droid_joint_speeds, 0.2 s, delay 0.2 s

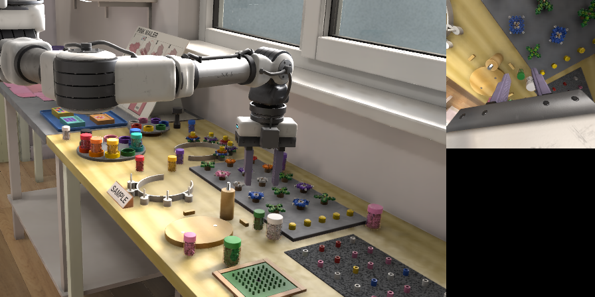R joints 78 92 -90 101 92 -90 -56, 692 -239 96, -1 0 -100, 98 -20 -1, 44. Torso joints 577. Base. Camera 255 -1178 488, 33 89 -31, 94 -34 5

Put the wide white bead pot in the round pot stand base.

[0.03, -0.09, -0.04, -0.25, -0.11, 0.02, -0.24, 0.60, 0.001, 0.000, 0.000, 0.00]
